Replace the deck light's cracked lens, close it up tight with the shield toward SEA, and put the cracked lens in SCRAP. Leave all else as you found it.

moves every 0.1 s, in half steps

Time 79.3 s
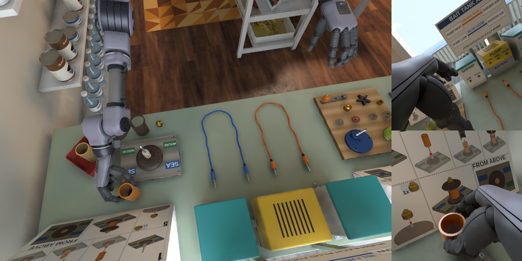C565 R436667272555575463444500417042t515519624i523576625m505575625r489541563l473538557e438597383 L589617362498592461481538590096t515512623i526395624m505394625r484394622l460398603e562604477

Rt501516497i499491499m500491498r500500497l500500498
Rl500500498
Rr500500497l500500498
Rl500500498
R500498500r500501497l500501498
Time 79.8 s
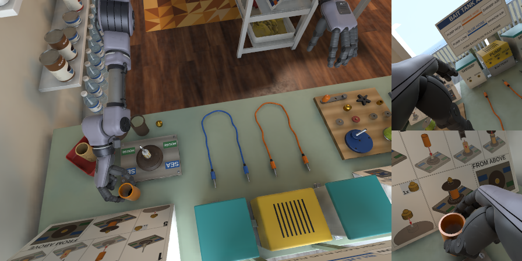C565 R436667272555575463444500417041t515519624i523576626m505575625r488541559l473538554e438597383 L589617362498592461481538590096t515512623i526395624m505394625r484394622l460398603e562604477

R500482500
R500460500
R500434500r500501498l500501498
R500414500
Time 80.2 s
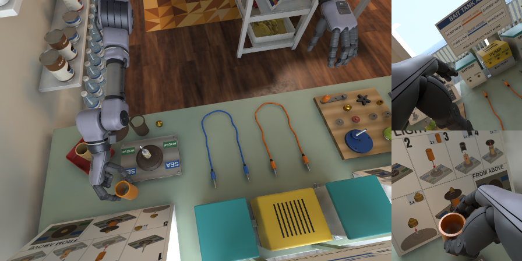C565 R436657272554576463444500417041t515519624i523576626m505575625r488542556l472539552e436599388 L589617362498592461481538590096t515512623i526395624m505394625r484394622l460398603e562604477

R501400503
R504396509
R512404526
R519418545
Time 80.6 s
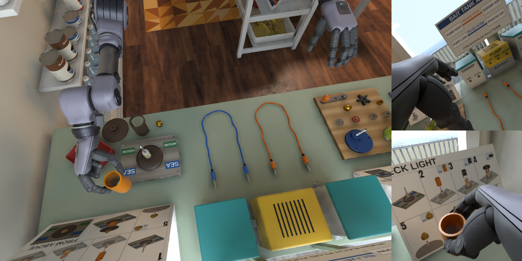C565 R437636276554576463444500417041t515519624i523576626m505575625r488542556l472539551e430601395 L589617362498592461481538590096t515512623i526395624m505394625r484394622l460398603e562604477

R525440568
R532460584
R537480592
R537492592
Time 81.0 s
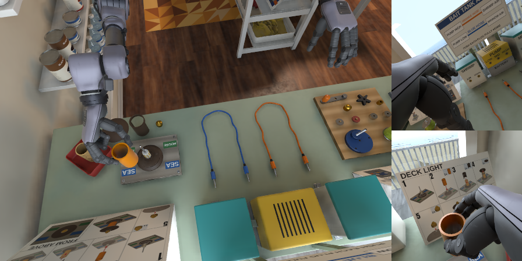C565 R444628294554576463444499417041t515519624i523576626m505575625r488542556l472539551e427605412 L589617362498592461481538590096t515512623i526395624m505394625r484394622l460398603e562604477

R528500575501496498500
R521504553
R512504526
hold
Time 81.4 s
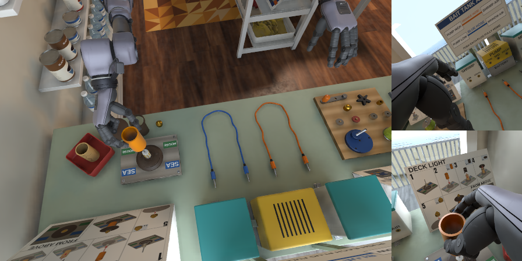C565 R448628304555576464445500417041t515519624i523576626m505575625r488542556l472539551e428607423 L589617362498592461481538590096t515512623i526395624m505394625r484394622l460398603e562604477

hold
hold
R500524500
R500550500
